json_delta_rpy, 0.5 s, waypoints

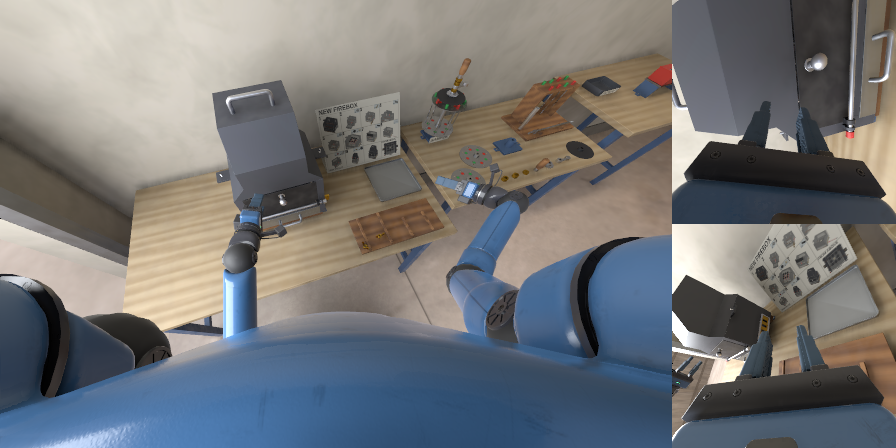R 596 -424 261, 70 63 -34, 33 -71 -63, 36. L 506 214 311, 94 -1 -33, -32 21 -92, 38. Base. Camera 95 -7 905, 48 -3 -88, -6 -100 0

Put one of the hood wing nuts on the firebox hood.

{"right": {"position": {"x": 0.1, "y": 1.6, "z": 0.7}, "rotation": {"roll": -0.1, "pitch": 0.0, "yaw": 0.0}}, "left": {"position": {"x": 0.1, "y": 1.7, "z": -0.4}, "rotation": {"roll": -0.1, "pitch": 0.0, "yaw": 0.0}}, "base": {"forward": 0.2, "left": -24.5, "turn_left": -0.1}}
